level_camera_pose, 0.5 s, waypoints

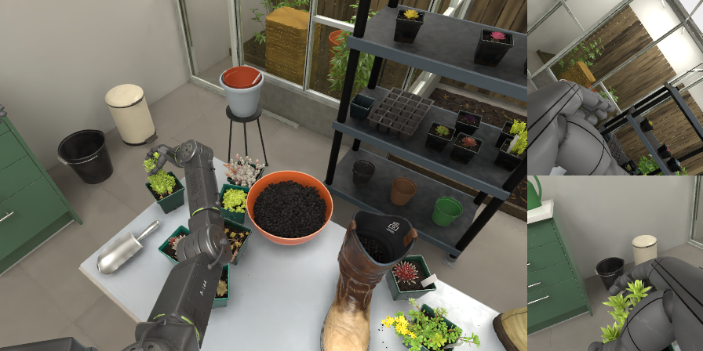R -355 745 717, -75 63 -21, -27 0 96, 53, tips 12 10 104, 20 73 105, 2 78 105, -10 69 102, -23 70 92. L -515 378 489, 99 -8 12, 11 -12 -99, 81, tips 13 10 103, 18 -89 104, 3 -89 105, -11 -90 102, -24 -88 86. Camera 1672, -1 74 67, 100 1 0
R411686429425563479473500596053t500500500i500500500m500500500r500500500l500500500 L371594372599492512511488401081t500500500i500500500m500500500r500500500l500500500

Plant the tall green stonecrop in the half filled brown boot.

R411675429425563479473500596033t504525496i497481498m502486498 L371584372599492512511488401081
